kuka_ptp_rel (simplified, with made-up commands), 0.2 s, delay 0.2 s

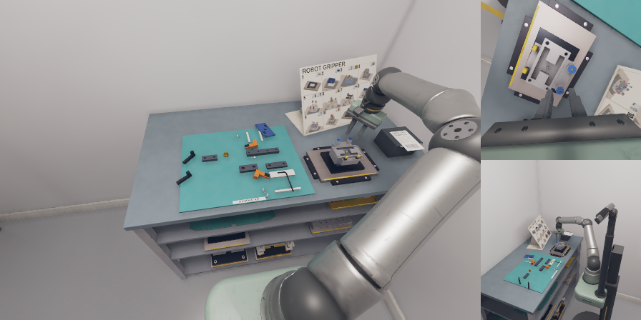R joints 67 52 54 71 -38 74 -138, 537 -386 129, 4 4 -100, 85 53 6, 28. Torso joints 531. Base. Head -9 49. Camera 10 138 660, 65 -10 -75, -15 -99 0

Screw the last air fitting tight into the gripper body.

PTP_REL {A1 0.15, A2 0.27, A3 0.83, A4 -0.02, A5 -1.09, A6 0.58, A7 -0.90}
SET_torso({t1 -1.2})
